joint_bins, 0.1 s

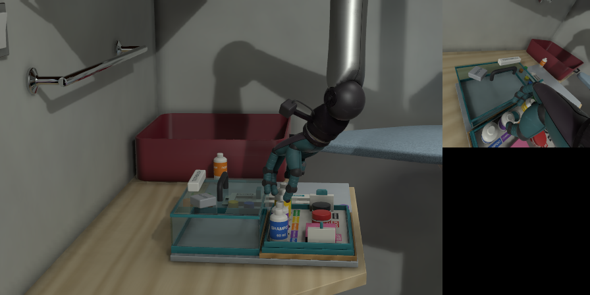R joints -31 63 14 112 65 -47 8, 445 238 118, 16 22 -96, 82 -58 0, 42, tips 15 18 124, 24 75 126, 6 75 125, -10 41 61, -22 40 55. Torso joints 858. Base. Camera -86 1557 541, 44 -87 -23, -90 -44 -2

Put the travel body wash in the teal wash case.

137 125 122 128 115 138 121 111 128 128 128 128 128 128 128 128 128 128 128 129 128 128 128 128 128 128 128
